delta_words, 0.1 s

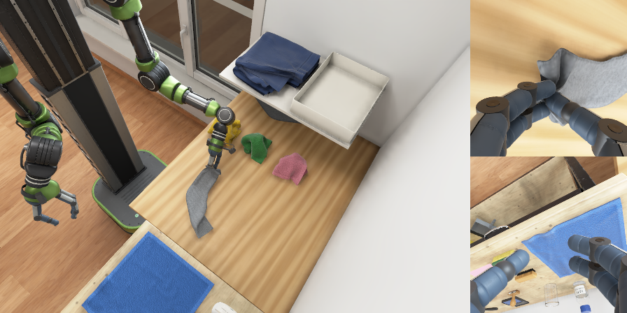R -486 915 318, 24 91 -34, 86 -4 51, 37, tips 0 -27 146, 12 27 146, -12 27 146. L -39 1165 658, -11 95 -28, -36 -30 -88, 0, tips 0 7 145, 12 -2 147, -12 -4 146. Base. Camera 1241, 4 85 52, 100 -5 0

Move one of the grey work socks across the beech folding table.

R right 0t500500500i500500500m500500500 L right 6 down 26 away 25 tipaway 3 tipright 1 open 1t500471481i500525485m500523486 B500500500
